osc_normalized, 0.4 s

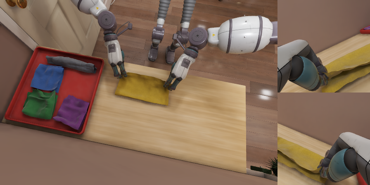R 670 -279 36, 40 31 -86, 90 6 43, 0, tips 18 53 153, 30 60 154, 5 62 155. L 694 -48 38, 39 -26 -88, -89 13 -43, 0, tips 18 -51 153, 29 -62 155, 6 -63 154. Base. Camera 980 -177 765, -29 -1 -96, -14 99 3

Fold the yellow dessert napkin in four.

[0.000, 0.000, 0.000, 0.000, 0.000, 0.000, 0.48, -0.014, -0.265, 0.062, 0.004, 0.220, 0.042, -0.003, 0.160, 0.022, 0.000, 0.000, 0.000, 0.000, 0.000, 0.000, 0.50, -0.012, 0.247, 0.063, 0.002, -0.205, 0.031, -0.003, -0.147, 0.018, 0.000, 0.000, 0.000]
